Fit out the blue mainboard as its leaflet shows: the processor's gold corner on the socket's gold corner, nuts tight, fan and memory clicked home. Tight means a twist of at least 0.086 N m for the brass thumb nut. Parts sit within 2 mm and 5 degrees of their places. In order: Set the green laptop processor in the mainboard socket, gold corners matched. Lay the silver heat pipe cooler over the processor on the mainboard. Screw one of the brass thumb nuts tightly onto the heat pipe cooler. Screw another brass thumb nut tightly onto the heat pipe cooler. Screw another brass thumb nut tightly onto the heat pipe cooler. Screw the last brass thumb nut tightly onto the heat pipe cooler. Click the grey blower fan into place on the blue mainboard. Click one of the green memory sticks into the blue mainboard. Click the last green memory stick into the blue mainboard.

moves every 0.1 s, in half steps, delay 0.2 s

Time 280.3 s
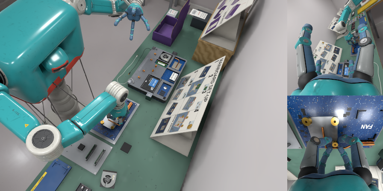C556 R486704361500600500595500532026t500480623i520500623m500520623r481500623e436645307 L499634440493507400400496507126t500573623i573500623m500427623r427500623e470678537

Rt500505500i495500500m500495500r505500500
Rt500505500i495500500m500495500r505500500
Rt500503500i495500500m500495500r505500500
Rt500499500i495500500m500497500r499500500
Rt500499499i495500500m500500499r499500500
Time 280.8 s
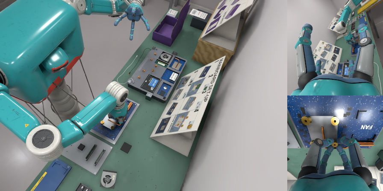C556 R486704361501600500594499533012t500487624i514500623m500513623r487500623e436645307 L499634440493507400400496507126t500573623i573500623m500427623r427500623e470678537

Rt500506497i495500497m500493497r506500497
Rt500512494i487500491m500485491r515500492
Rt500517491i479500486m500477486r523500487
Rt500516491i479500486m500476485r523500486
Rm500477485
hold
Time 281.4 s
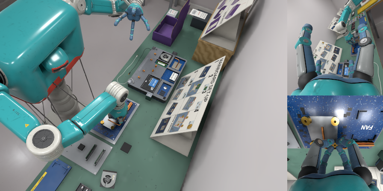C556 R486704361500600500595500533010t500488623i511500622m500511623r488500622e436645307 L499634440493507400400496507126t500573623i573500623m500427623r427500623e470678537

R497500500500508500500i480500487
R497500500500548500500
R497500500501590501500
R497500500501610501500
R496500501499614501500
